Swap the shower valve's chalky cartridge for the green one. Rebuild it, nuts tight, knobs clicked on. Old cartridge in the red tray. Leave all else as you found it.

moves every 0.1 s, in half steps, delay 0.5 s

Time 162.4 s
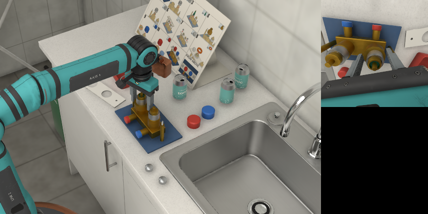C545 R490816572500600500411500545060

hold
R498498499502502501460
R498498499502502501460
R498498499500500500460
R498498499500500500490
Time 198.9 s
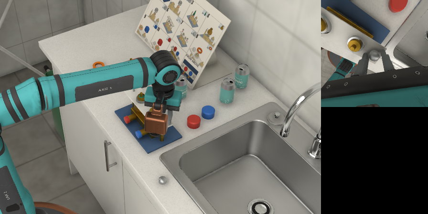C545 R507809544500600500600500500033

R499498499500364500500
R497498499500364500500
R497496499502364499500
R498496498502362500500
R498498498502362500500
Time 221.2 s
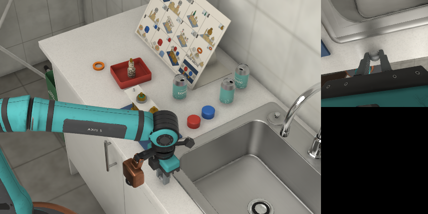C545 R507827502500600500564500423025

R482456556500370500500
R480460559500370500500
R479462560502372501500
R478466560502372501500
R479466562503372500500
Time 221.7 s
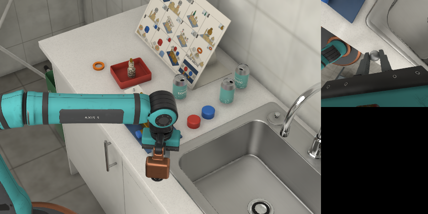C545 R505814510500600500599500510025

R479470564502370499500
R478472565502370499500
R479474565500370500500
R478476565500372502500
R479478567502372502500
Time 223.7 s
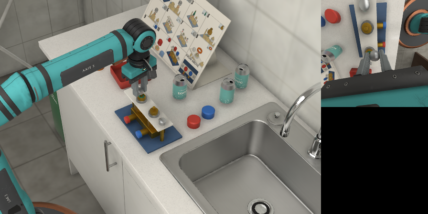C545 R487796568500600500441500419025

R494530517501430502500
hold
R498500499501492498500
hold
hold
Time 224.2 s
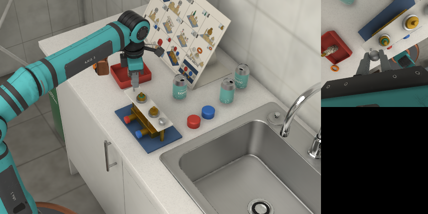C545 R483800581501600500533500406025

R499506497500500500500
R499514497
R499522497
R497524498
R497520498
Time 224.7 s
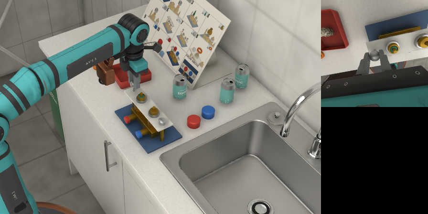C545 R483803583500600500553500415025

R498514499
R499508497
hold
hold
R501502498500546500500
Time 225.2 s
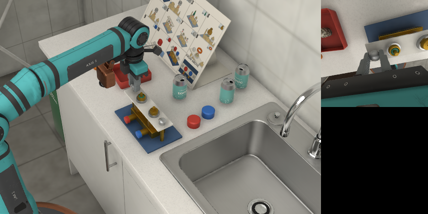C545 R483807583500600500553500415025

R501502498500592500500
R500502500500630500500
R500502500500636500500
R500502500500638500500
R500502500500638500500
R500502500500638500500
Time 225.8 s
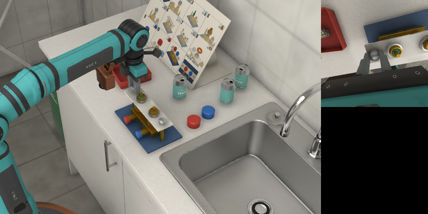C545 R483809583500600500542500409025

R500502500502638499500
R500500500502638499500
R502500501501638498500
R501500503501638498500
R501500502500638498500
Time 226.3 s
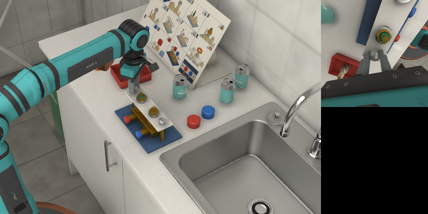C545 R483809582500600500443500418025

R502500502500638498500
R502500502500638498500
R503500501499638498500
R503500501501638497500
R504500501500638497500
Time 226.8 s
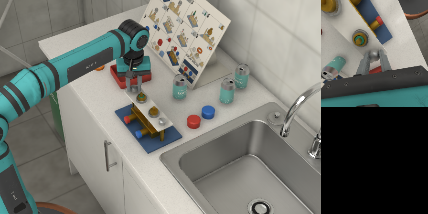C545 R483809582500600500400500508025

R503500502499638497500
R504500501499638497500
R504500501500638498500
R504500500500638498500
R504500499499638498500
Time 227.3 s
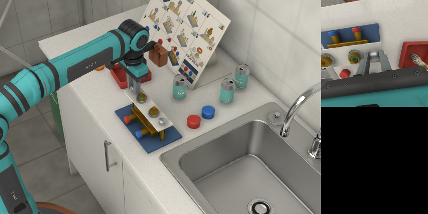C545 R482809582499600500457500590025

R504500498499638498500
R503498497499638498500
R504498498498638499500
R504498497498638499500
R502498499500638500500
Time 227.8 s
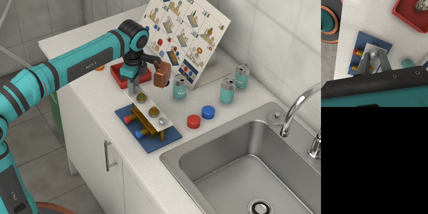C545 R482809583500600501557500582025

R502498498500630500500
R502498498500590500500
R501498497500546500500
hold
hold
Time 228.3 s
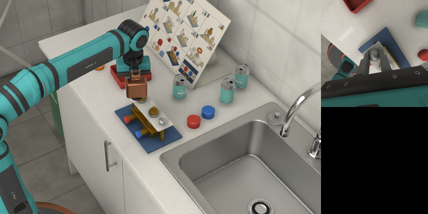C545 R483809583500600500600500492025

hold
R501498497500500500510
R501498497500500500508
hold
hold
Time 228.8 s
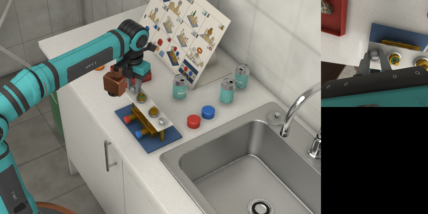C545 R483809583500600500583500444025

R497498499500476500500
R497498499500430500500
R499498498500390500500
R499496498500368500500
R498498499500364500500
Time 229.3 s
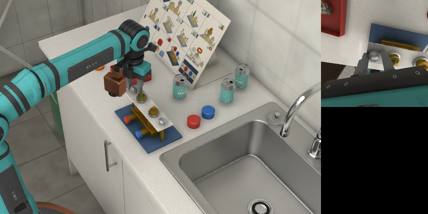C545 R483809583500600500583500444033

R498498498500362500500
R496498497500364498500
R499496497501364498500
R498498499501364498500
R499498499500364500500
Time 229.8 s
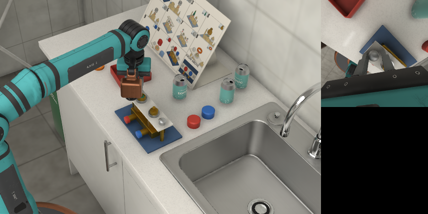C545 R483809583500600500599500516033

R499498498500364500500
R497496497500364500500
R498498498500362500500
R498498498500362500500
R499498498502364501500
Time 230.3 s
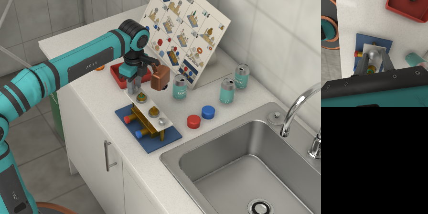C545 R483809583500600500535500594033

R499498497502364501500
R497498497503364500500
R499498498500364500500
R499496498500364500500
R499496498500364500500
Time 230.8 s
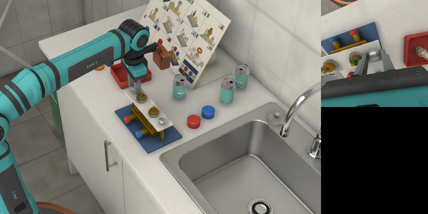C545 R483809583500600499436500577033

R498498498500364500500
R498498498500364500500
R498498499500388500500
R498498499500434500500
R499498499500474500500
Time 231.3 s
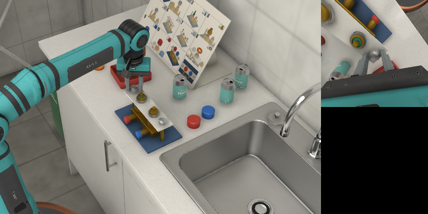C545 R483809583500600500401500484033

hold
R499498498500500500467
hold
hold
hold
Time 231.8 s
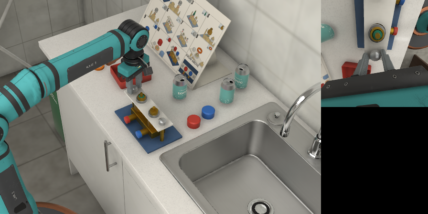C545 R483809583501600500436500423033

R500498500500526500500
R500498500500570500500
R500498500500612500500
R500498500500632500500
R500498500500638500500
R500498500500638500500
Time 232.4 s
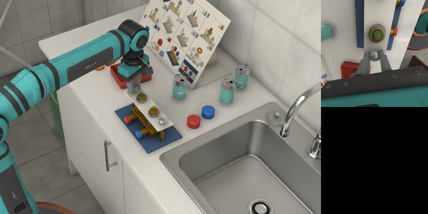C545 R483809582500600500436500423025

R500498500502638500500
R500498500502638498500
R502498501501638498500
R503498501501640497500
R503498500500638497500
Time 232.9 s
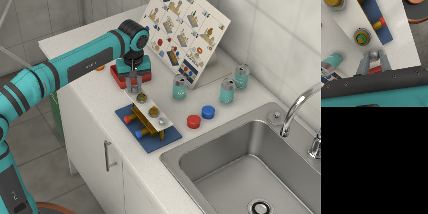C545 R483809582500600500400500497025

R503498500501638498500
R503498499501638498500
R502498499500640498500
R502498498500638498500
R504498497500638498500
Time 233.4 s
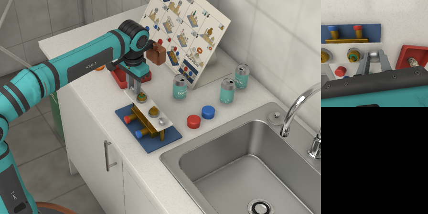C545 R482809582500600500448500585025

R504498498499638498500
R503498498499638498500
R503498497500638500500
R502498497500638500500
R501498496500638500500
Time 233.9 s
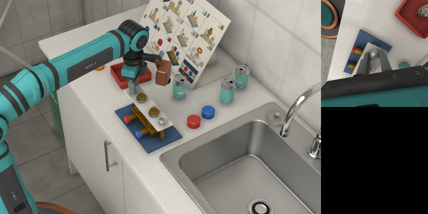C545 R482809583500600500547500588025

R501498496500638500500
R502498496500614500500
R501498496500570500500
R500498496500528500510
R500498496500506500508
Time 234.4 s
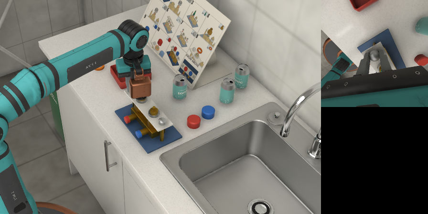C545 R483809583500600500600500503025

hold
hold
hold
hold
R499496498500454500500
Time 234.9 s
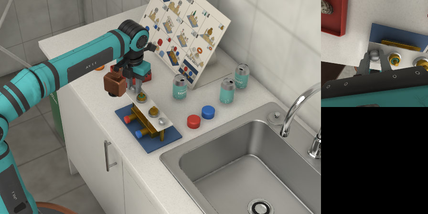C545 R483809583500600500583500444035

R499496498500408500500
R499498498500370500500
R497498499500364500500
R498498498500362500500
R498498500500364498500
R498498499501364498500
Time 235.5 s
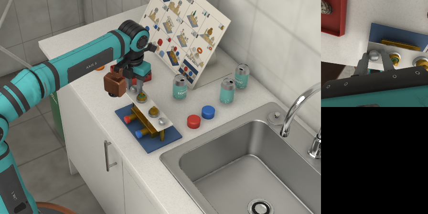C545 R483809583500600500590500456033

R498498499501364498500
R497496497500364500500
R497498497500364500500
R498498496500364500500
R499498498500362500500
